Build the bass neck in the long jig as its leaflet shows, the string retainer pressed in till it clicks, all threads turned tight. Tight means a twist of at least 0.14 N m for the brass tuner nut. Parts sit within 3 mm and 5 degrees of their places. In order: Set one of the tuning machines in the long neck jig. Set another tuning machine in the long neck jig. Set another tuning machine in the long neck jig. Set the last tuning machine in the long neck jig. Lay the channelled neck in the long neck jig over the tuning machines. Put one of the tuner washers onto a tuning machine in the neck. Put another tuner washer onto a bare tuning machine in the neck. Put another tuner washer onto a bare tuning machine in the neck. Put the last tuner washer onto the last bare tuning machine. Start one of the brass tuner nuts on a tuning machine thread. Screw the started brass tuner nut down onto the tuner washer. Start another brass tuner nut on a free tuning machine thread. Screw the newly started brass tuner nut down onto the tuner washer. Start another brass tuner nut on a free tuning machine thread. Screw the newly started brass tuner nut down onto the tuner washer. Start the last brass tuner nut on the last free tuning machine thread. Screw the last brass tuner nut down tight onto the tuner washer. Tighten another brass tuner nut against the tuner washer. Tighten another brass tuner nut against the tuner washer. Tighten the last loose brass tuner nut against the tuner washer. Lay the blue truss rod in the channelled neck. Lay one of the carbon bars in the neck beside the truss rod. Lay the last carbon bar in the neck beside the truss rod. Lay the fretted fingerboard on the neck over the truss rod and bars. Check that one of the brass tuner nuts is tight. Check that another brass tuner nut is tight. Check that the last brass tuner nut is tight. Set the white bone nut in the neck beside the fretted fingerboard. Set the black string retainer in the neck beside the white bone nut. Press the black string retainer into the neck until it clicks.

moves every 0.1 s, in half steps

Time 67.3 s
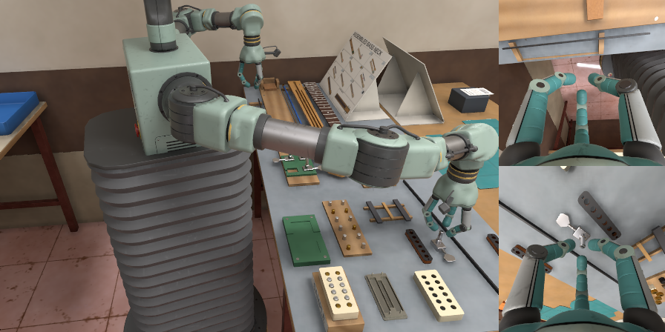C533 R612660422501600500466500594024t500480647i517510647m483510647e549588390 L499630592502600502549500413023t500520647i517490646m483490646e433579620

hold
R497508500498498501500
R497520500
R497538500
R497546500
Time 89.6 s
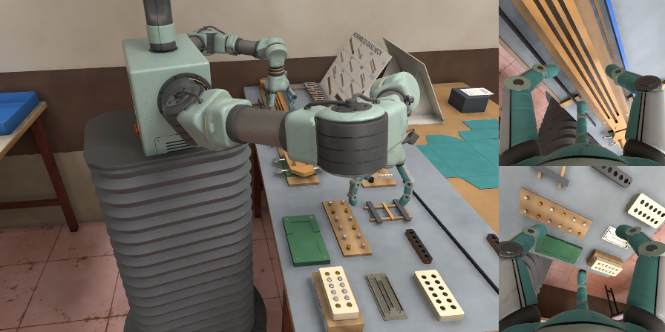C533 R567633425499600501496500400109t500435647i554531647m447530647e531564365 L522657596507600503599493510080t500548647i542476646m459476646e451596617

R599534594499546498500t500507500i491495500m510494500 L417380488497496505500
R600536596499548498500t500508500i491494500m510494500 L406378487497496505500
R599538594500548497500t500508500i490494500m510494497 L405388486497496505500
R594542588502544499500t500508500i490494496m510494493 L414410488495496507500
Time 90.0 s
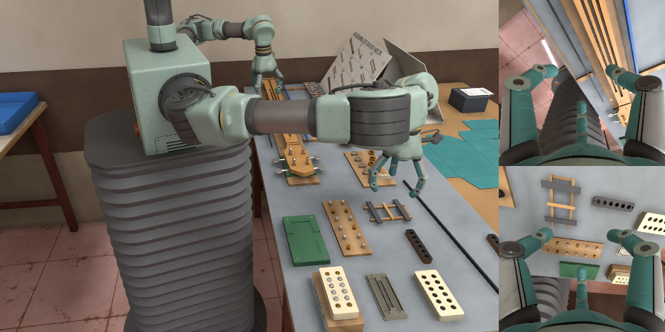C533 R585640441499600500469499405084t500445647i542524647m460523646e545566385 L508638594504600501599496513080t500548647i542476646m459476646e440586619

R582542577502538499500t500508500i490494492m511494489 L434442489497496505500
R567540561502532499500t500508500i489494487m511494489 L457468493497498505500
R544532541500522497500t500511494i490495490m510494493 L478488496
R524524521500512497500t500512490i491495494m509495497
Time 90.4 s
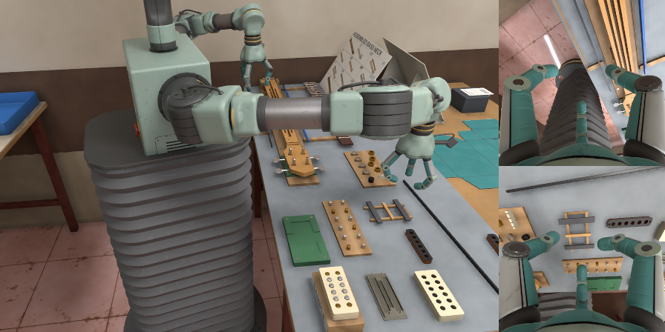C533 R598647453499600500450500413054t500456645i528516635m474515634e552572401 L499630593501600500599499515080t500548647i542476646m459476646e434583620

R509512508t500512488i492496498m503498499
Rt500511491i496498499m503498499
Rt500509496i497498500
Rt500506499i499499500
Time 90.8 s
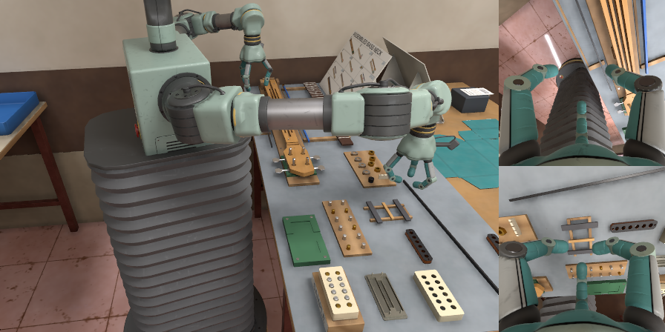C533 R599649454500600500449500414036t500472633i521513633m479512632e553573402 L498630593501600499599499515080t500548647i542476646m459476646e434583620

Rt500505500m501500500
Rt500494502i497498498m503499499
Rt500501500i499500500m500500501
R499498496t500503499 L500496497
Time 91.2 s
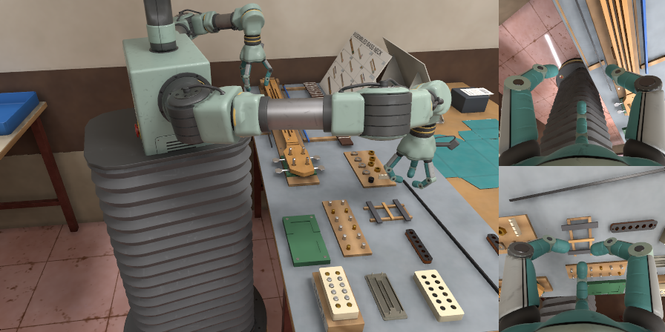C533 R599649454500600500449500414033t500472634i519511632m481511632e553573402 L498630593501600499599500515080t500548647i542476646m459476646e434583620

Rm499500500
Ri501500500
hold
hold
B500500502
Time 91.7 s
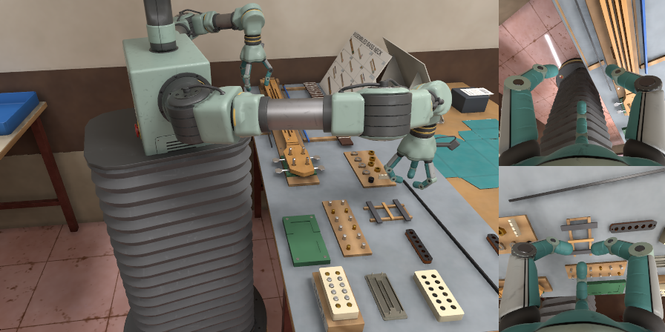C533 R599649454500600500449500414031t500476633i520512633m480511632e553573402 L499630593501600499599499515080t500548647i542476646m459476646e434583620

B499499511
B498498525
R496496498 B497496540
B496495553
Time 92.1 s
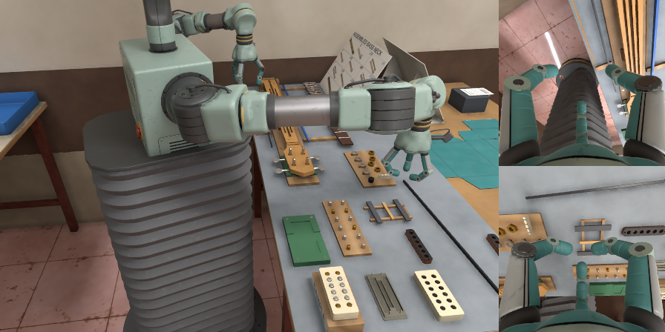C533 R600649465500600500456500410031t500476633i520512633m480511632e557573408 L489630596501600499598500522080t500548647i542476646m459476646e425583619

B495494565
B495494573
B495494578
B495493580
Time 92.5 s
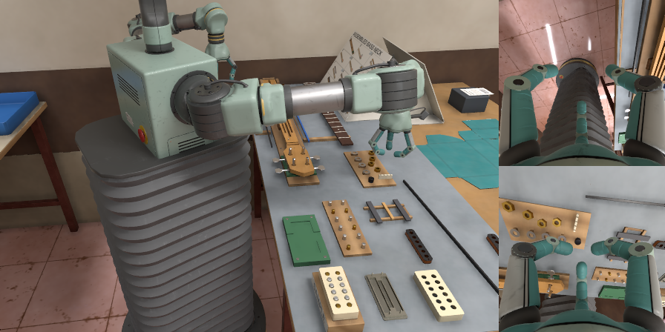C533 R597649495500600500475500403031t500476633i520512633m480511632e566573429 L462630600501600500591499542080t500548647i542476646m459476646e396583610

L500498497 B494493579
B494493574
B495495566
B496495555
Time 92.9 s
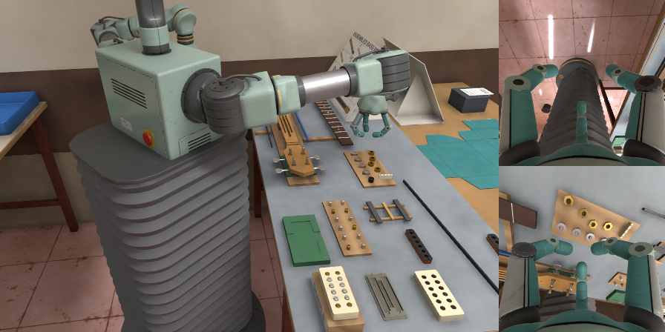C533 R589649523500600500494500400031t500476633i520512633m480511632e571573453 L435630599501600500581499559080t500548647i542476646m459476646e368583595

B497497542
B498498527
B500499513
hold
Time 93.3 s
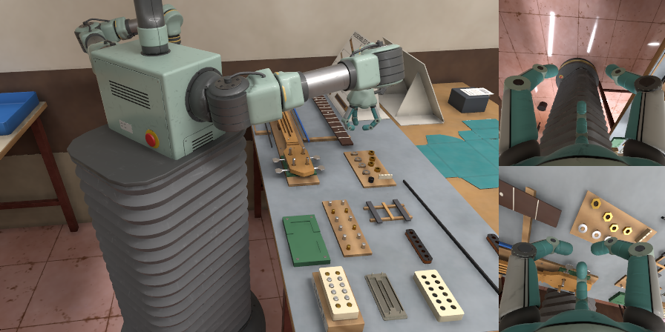C533 R585649532500600500501500400031t500476633i520512633m480511632e572573464 L426630598501600500577499564080t500548647i542476646m459476646e357583588

hold
hold
hold
hold
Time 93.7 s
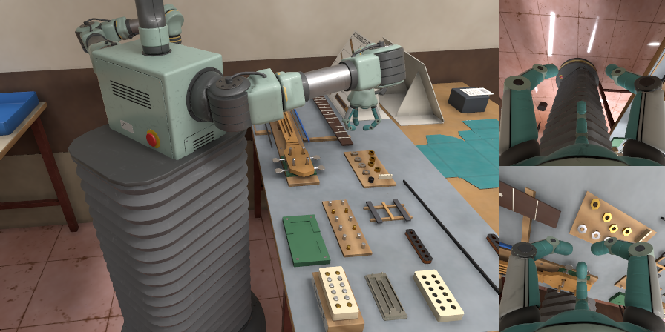C533 R585649532500600500501500400031t500476633i520512633m480511632e572573464 L427630598501600500577500564080t500548647i542476646m459476646e357583588

hold
hold
hold
R500508497
R499520496
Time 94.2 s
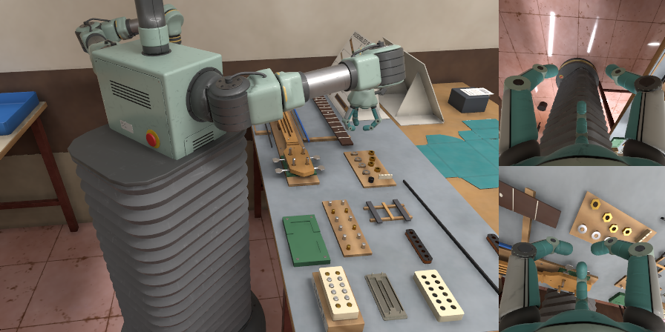C533 R585649532500600500501500400031t500476633i520512633m480511632e572573464 L427630598501600500577499564080t500548647i542476646m459476646e357583588

R499542496
R500562497500502500500
R500576497
R502578499
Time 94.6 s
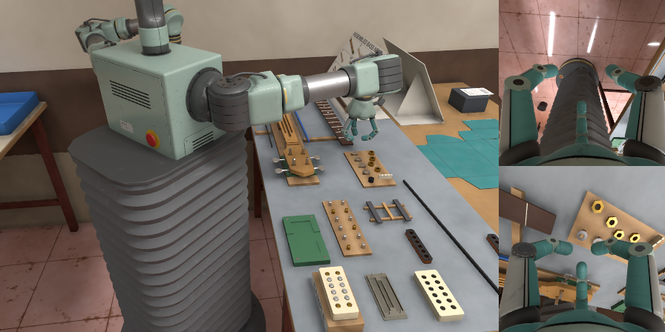C533 R585660532499600500500500400031t500476633i520512633m480511632e572579465 L427630598501600500577499564080t500548647i542476646m459476646e357583588

R500564497
R500544497
R499520496502500499500
R497506497
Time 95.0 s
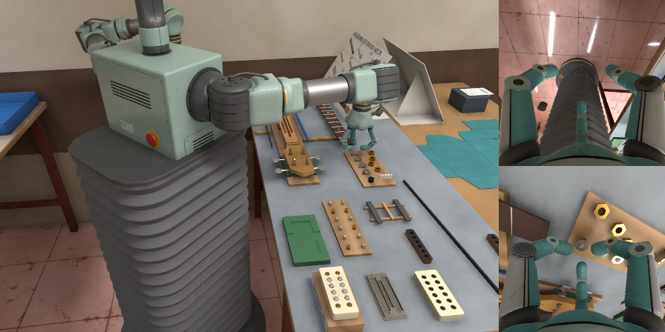C533 R585668532500600500500500400031t500476633i520512633m480511632e572585466 L427630598501600500577499564080t500548647i542476646m459476646e357583588

hold
R499498498
hold
R500500497
R500508497
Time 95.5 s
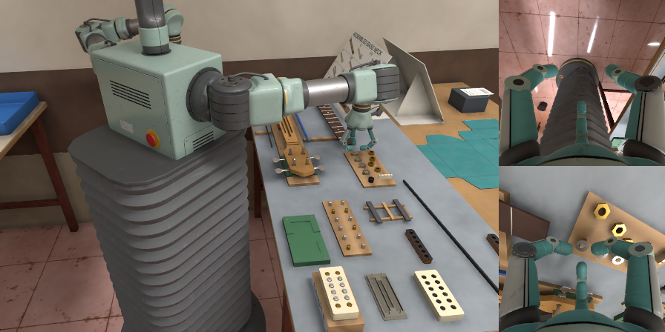C533 R585668532500600500500500400031t500476633i520512633m480511632e572585466 L427630598501600500577499564080t500548647i542476646m459476646e357583588

R500518497
R500526497
R499526498
R499518498
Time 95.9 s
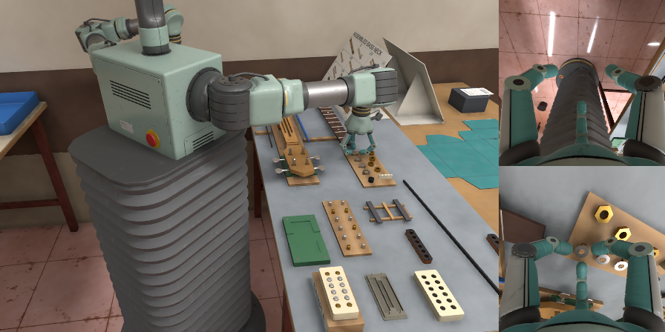C533 R585672532500600500500500400031t500476633i520512633m480511632e572587467 L427630598501600500577499564080t500548647i542476646m459476646e357583588

R499508498
hold
Rt500504500i496498500m503498500
Rt500505500m504498500
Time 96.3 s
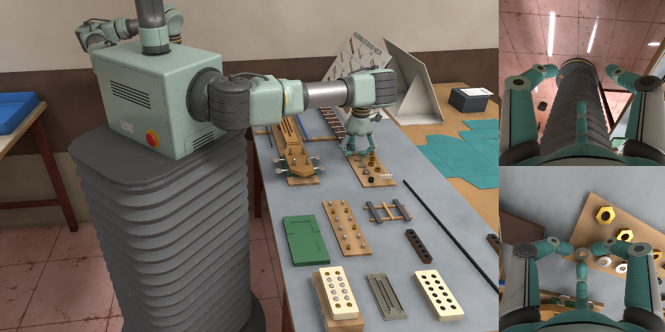C533 R585673532500600500500500400027t500479633i519511633m481511632e572588467 L427630598501600500577499564080t500548647i542476646m459476646e357583588

Ri496497500
Rt500504500i496497500m504498500
Rt500503500i496497500m504498500
Rt500504500i495498500m504498500
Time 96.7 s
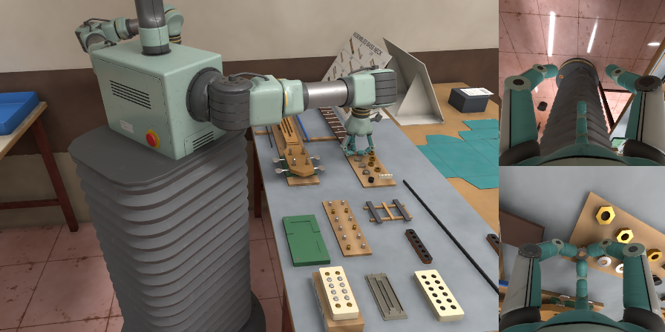C533 R585673532500600500500500400018t500483633i515508633m485509633e572588467 L427630598501600500577499564080t500548647i542476646m459476646e357583588

Rt500504500i499500500m500501500
Rt500499500i498500499m501500499
Rt500500498i495498496m504497497
hold
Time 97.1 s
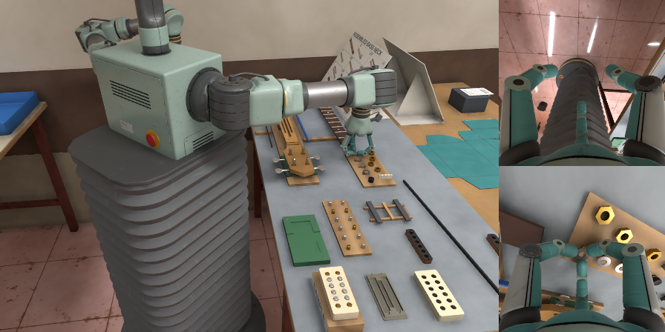C533 R585673532500600500500500400017t500485632i514508633m485509633e572588467 L427630598501600500577499564080t500548647i542476646m459476646e357583588

Rt500501499i496498497m504498498
Rm504498498
Rt500501500i495498498m505498498
Ri495498497
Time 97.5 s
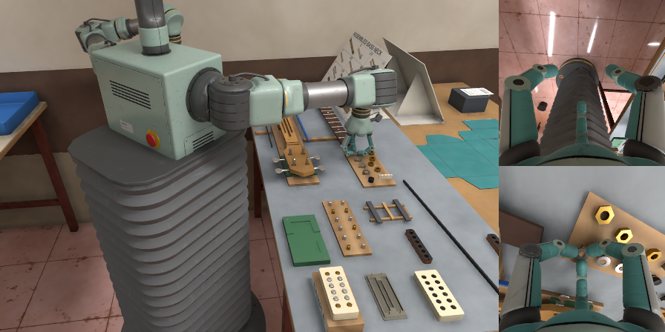C533 R585673532500600500500500400017t500485632i514508633m485509633e572588467 L427630598501600500577499564080t500548647i542476646m459476646e357583588

Rt500502499m505497497
Ri494497496m506497497
hold
hold
R499490498
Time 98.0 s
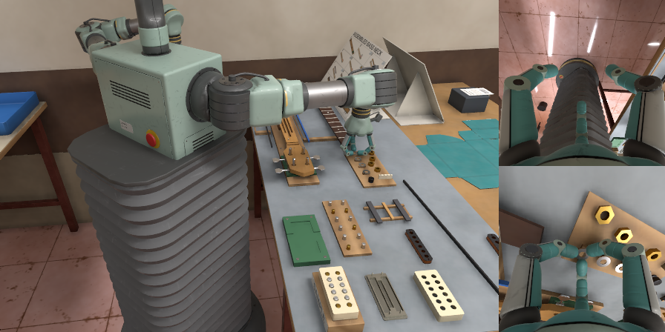C533 R585673532500600500500500400016t500485631i514508633m485509633e572588467 L427630598501600500577499564080t500548647i542476646m459476646e357583588

R496480498
R485464495502496499500
R466452492502490499500
R436446482500478500500
